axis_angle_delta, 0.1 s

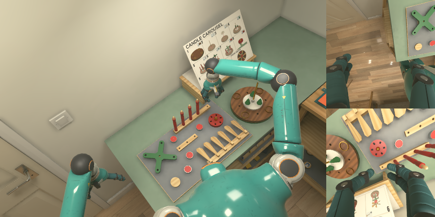R 531 -207 204, 0 -1 -100, 17 99 -1, 29, tips 0 -23 145, 12 22 147, -12 23 147. L 270 418 314, 1 1 -100, 0 -100 -1, 126, tips 0 75 145, 12 -74 147, -12 -74 147. Base. Camera -161 193 1286, 56 -11 -82, -38 -92 -14

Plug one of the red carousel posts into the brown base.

right position: 2.8 4.2 0.7; rotation: -0.03 -0.02 -1.00 13.5; gripper: 2.9; thumb: 0.0 -0.1 0.0; index: 0.0 0.0 0.0; middle: 0.0 0.0 0.0
left position: 0.0 0.0 0.0; rotation: -0.98 -0.21 0.01 0.1
base: 0.0 0.0 0.0
